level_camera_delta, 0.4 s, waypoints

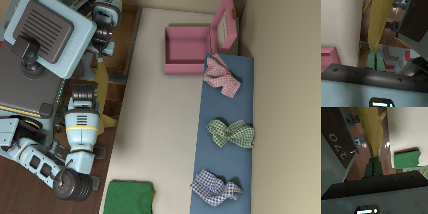R -312 1232 558, -18 98 2, 97 18 -13, 4. L -273 1237 838, -16 99 3, -98 -17 14, 4. Base. Camera 2399, -1 90 44, 100 1 0

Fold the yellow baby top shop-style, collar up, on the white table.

R501540500500500503497 L501539500501500503497 B500500500
